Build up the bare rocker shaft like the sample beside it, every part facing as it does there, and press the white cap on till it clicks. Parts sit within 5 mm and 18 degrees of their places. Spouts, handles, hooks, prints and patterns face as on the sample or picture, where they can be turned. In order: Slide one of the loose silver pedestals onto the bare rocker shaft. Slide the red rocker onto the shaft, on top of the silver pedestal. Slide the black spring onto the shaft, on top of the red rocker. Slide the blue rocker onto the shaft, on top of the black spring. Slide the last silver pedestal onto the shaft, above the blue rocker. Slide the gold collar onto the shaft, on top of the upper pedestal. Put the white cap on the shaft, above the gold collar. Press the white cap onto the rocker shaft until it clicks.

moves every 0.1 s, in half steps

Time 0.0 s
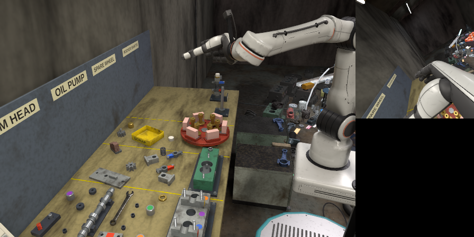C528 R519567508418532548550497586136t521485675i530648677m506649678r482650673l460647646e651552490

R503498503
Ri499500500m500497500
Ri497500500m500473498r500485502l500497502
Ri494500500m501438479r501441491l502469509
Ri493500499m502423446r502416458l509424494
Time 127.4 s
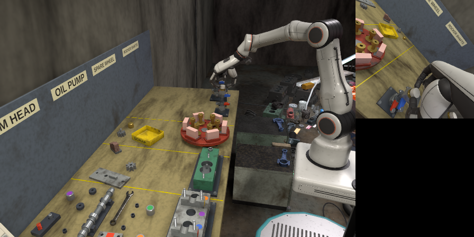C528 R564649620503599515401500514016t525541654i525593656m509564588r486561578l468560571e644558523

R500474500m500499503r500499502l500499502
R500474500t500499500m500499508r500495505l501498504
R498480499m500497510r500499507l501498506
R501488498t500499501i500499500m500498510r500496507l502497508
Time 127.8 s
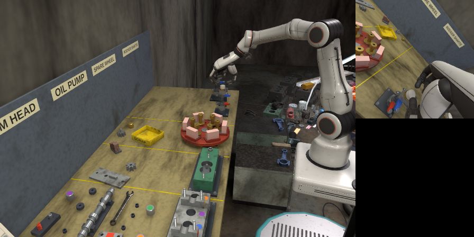C528 R564644620502599515401500514017t525540654i524595656m509561597r486558584l469558576e644558522

Rm500500508r500499509l501499504
R501498498m500501506l501497505
Rr500501505l501498504
Rt500505500i501495500m500500502r500501503l501499505
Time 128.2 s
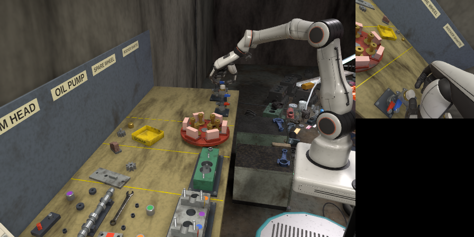C528 R564643620503599515401500514017t525539655i524594656m509562604r486557593l470555583e644558522

hold
Ri501495500
Rt500502500i500495500
Rt500502500i500495500
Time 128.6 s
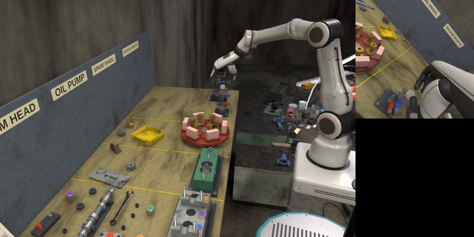C528 R564643620503599515401500514009t525544655i525587657m509561605r486557594l470555585e644558522

Rt500502500i500495500
Rt500503500i501495500
Rt500504500i501495500
Rt500504500i501495500
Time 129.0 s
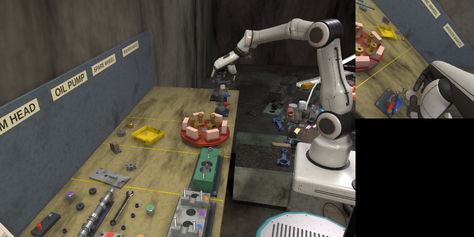C528 R564643620503599515401500514002t525548655i526581657m509561605r486557594l470555585e644558522

Rt499504500i500495500
Rt500504500i500495500
Rt500504500i500495500
Rt500504500
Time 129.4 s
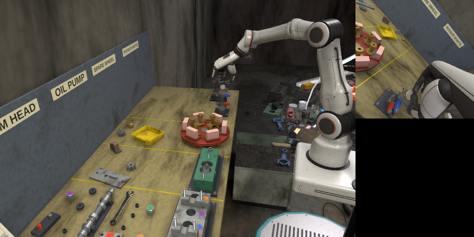C528 R564643620503599515401500514000t525552655i526576657m509561605r486557594l470555585e644558522

Rt500505500
R501502498t500505500
R501510498t500505500
R501518498t500502498i500497498
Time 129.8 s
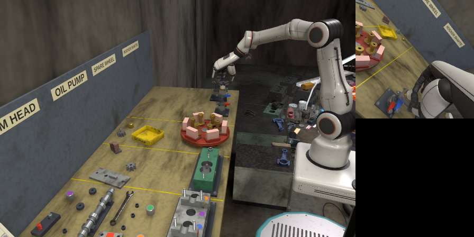C528 R563645621502599515401500514000t524557655i526575657m509561605r486557594l470555585e644558522

R503524500t500502498m500501497r500500496l500501497
R503532500t501504497i501494498m500500496l501500496
R503540500t502512494i502488495m500500495r500500496l501500496
R504548501t503518491i503483491m500500495r500500496l501501496
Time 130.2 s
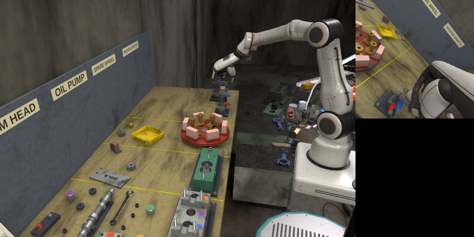C528 R563646620501599516401499514000t525557652i527572653m509562601r486557590l470556581e644558523

R506554502t503519492m500500495r500500496l501501496
R506556502i503484493m500500496r500501496
R506556502m500500496r500501496l500501497
Rm500500496r500501496l500501497
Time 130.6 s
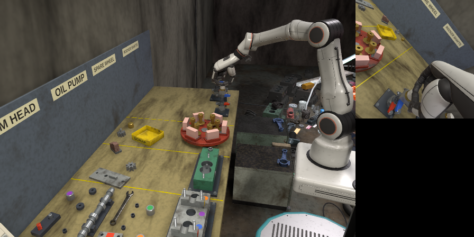C528 R563646620501599516401498514000t525558651i528572653m510562595r486558585l470557576e644558523

Rt500500503i499502504m499500510r500499509l500498508
hold
R506556502495498496500
R505556504490498497500
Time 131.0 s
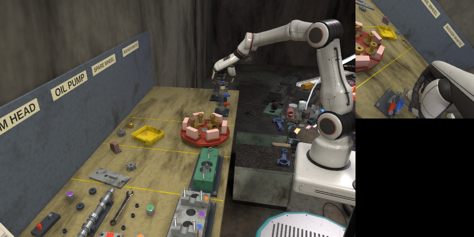C528 R563646620500599514401499514000t524558651i528573652m509561605r486557594l470555585e644558524

R505556504486500498500
R505556504483500499500
R505556504480498499500i499505505
R506556502482498500500
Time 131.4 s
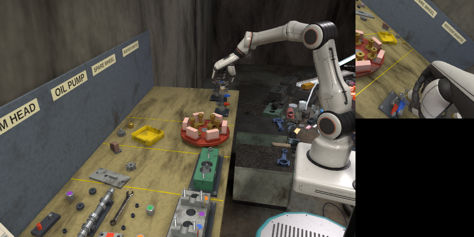C528 R563647620499600501401499514000t525558651i528574652m509562605r486557594l470555585e642561529

R504554501487500500500t500499504i499506505
Rt500498502i499502503m500500499r499500499l500501499
Rt501505499i500495500m500500496r499500496l500501497
Rt502511496i501488496m500500495r500500496l501501496
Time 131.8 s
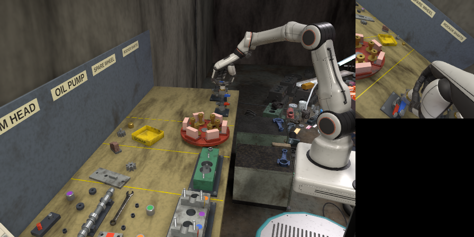C528 R563647620498600498401498514000t524558649i527574650m509562603r486557592l470556583e642562532

Rt503513496i502488497m500500495r500500496l501501496
R504546498m500500495r500500496l501501496
R503540497m500500496r500500496
R501526496497500497500m500500496r500501496l501501497
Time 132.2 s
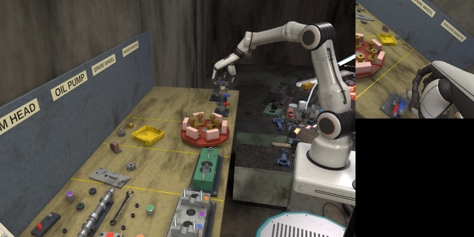C528 R564647621499600498401499514000t525559649i531573650m509562597r486557587l470557579e642562531

R502510494m500500496r500501496l500501497
R501500493m500500496r500501496l500501497
R501492493t502513495i498489496m500500496r500501496l500501497
R501490496t502514494m500501496l500501497
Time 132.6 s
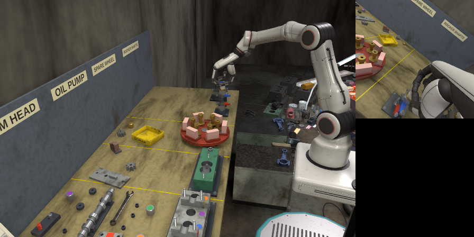C528 R563646620500600496401500514000t524558652i528573653m509562592r486558582l469559574e642562531

Rt502515493i499487493r499502497
Rt504517492i503486492m500502498
Rm500501499r499502499
Ri502485492r500502499
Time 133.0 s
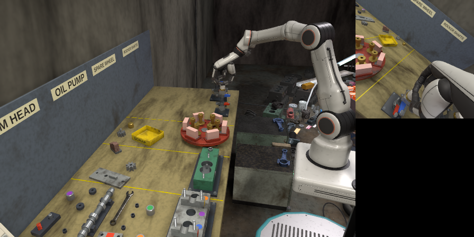C528 R563645620500600497401500514000t523559653i527573654m509564589r486560580l469559573e642562531

hold
R501498498
Rt503509494i502493495m500500503r500499502l501499502
Rt501492499i499509500m500495506r500495505l501498505
Rt500480503i497520501m500498513r500497508l501497510
Rt500479502i498521503m500500509l500498506
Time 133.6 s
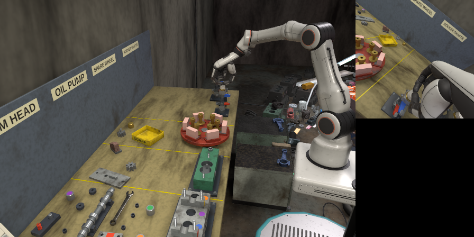C528 R563645620500600497401500514000t524552653i526581654m509560596r486557585l469557578e642562531

Ri498516502m500501506r500500504
Ri499506501m500500505r500500503l501500503
Rr500500503
Rr500500503
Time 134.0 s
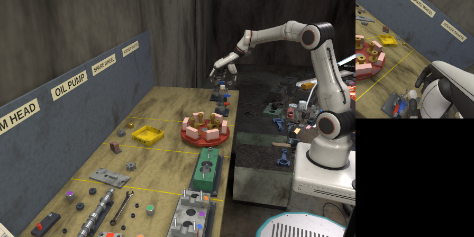C528 R563645620500600497401500514021t524537654i524596657m509561605r486557590l470556583e642562531

R500506497t500501500i500499500r500500503l500500502
R500516497
R500520497i500499500r500500502
R501518498
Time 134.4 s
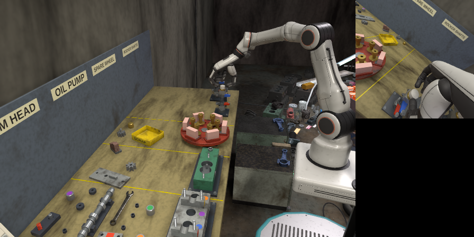C528 R563648620500600496401500514020t524538654i524596657m509561605r486557593l469556585e642562532

R501510498
R501502498500500500500
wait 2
Rt500502500i500498500
Rt501507500i501492500
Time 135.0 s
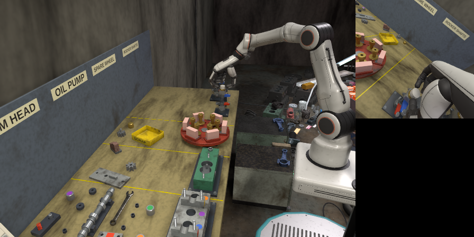C528 R563650620500600496401500514019t524538654i524595657m509561605r486557594l470556585e641562532

Rt500511500i501488500
Rt500510500i500495500
Rt500498499i500498498
Rt501505496i502491495m500500497r500501497l501500497
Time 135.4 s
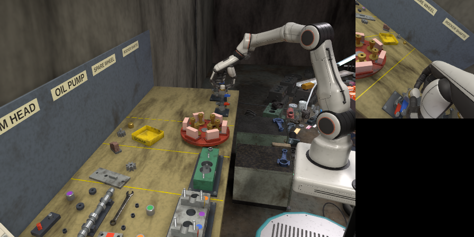C528 R563650620500600496401500514010t524544655i525589657m509561605r486557594l470556585e641562532

Rt501512493i503483491m500499495r500500496l501500496
Rt502517493i504482491r500500496
Rt502519493i504481491m500500495r500500496l501501496
Rm500500495r500500496
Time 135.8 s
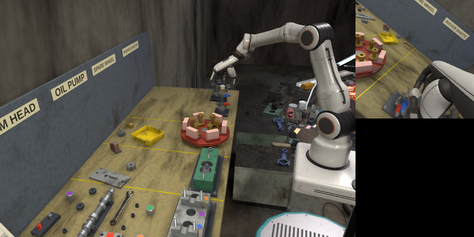C528 R563650620500600496401500514008t525544653i526587656m509561600r486557589l470556581e641562532

R501494496i502480491r500500496l501501497
R501494496i502480490m500500496r499501496l500501497
Rm500500496r499501496l500501497
hold
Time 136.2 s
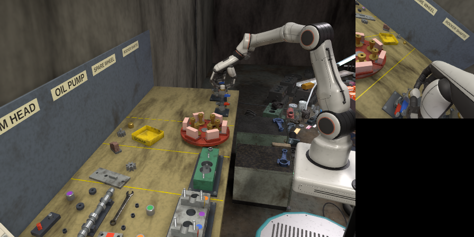C528 R563650620500600496401500514008t524544654i525587657m509561595r486558585l470558577e641562532

Rm500501497r500501496l500501497
R501496498t502515494i503484492r500501498
R501498498t501506498i501494497m500501500r500501500l501500500
R501500498t500499500i499500500m500499502r500499502l500499502
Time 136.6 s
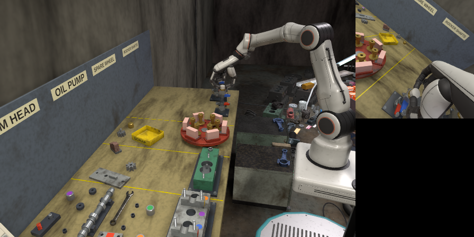C528 R563650620500600496401500514010t525544654i526587657m509562592r486558582l469558574e641562532

Ri499501500
Rt500498500i500502500
Rt500498500i500502500
Rt499495500i499506500m500500501r500500501l501500501
Rt499493500i499508499m500500506r500501505l501500502
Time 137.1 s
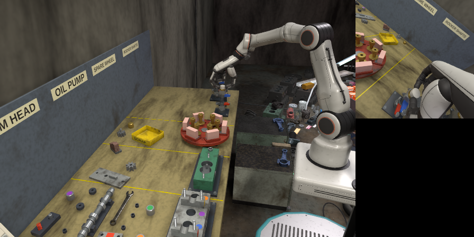C528 R563650620500600496401500514013t524541654i525590657m509561593r486557583l469558576e641562532

Rt499496500i499506499m500500509r500500506l500500504
R501494498t500499500i500502499m500501509r500498505l500500504
R503482497t500498500i499503500m500501506r500498504
R503464497r500500503l500500502
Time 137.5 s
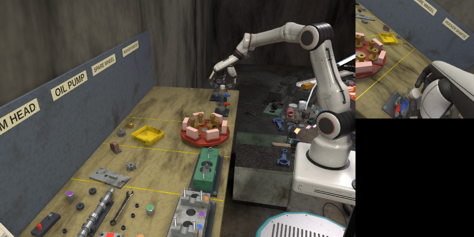C528 R563649620500600496401500514022t524536654i524597656m509561604r486556590l469558580e641562532

R504444495r500500502l500500502
R513432485m500500501r500501502
R528428464r500501502l501499501
R540434450l501499501
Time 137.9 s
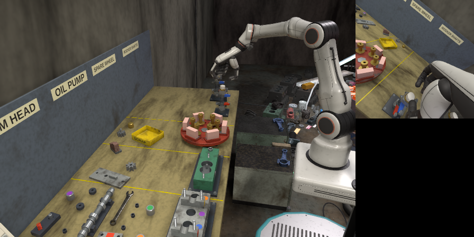C528 R565637618500600497401500514025t523534654i523599657m509561605r486556592l469558582e645559526

R544452448
R539472454l500499501
R527488468l500499501
R516496482
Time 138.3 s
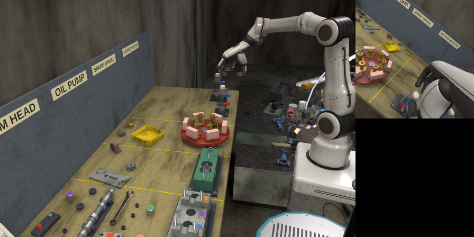C528 R574628607499600497401499514025t524534654i523599657m509561605r486557594l469556584e650555515

Rl501499501
Rl501500501
hold
hold
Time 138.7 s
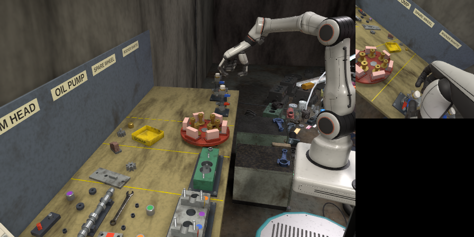C528 R574628606500600497401500514025t524534654i523599657m509561605r486557594l470555584e650555515

hold
hold
hold
hold
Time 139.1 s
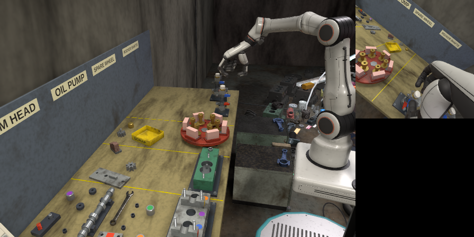C528 R574628606500600496401500514025t524534654i523599657m509561605r486557594l470556585e650555515

hold
hold
hold
hold
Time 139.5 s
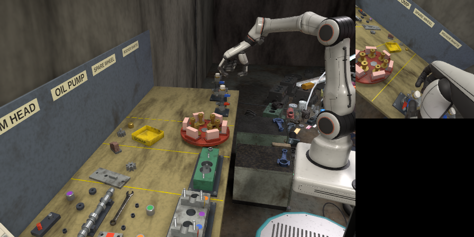C528 R574628606500600496401500514025t524534654i523599657m509561605r486557594l470556585e650555515

done
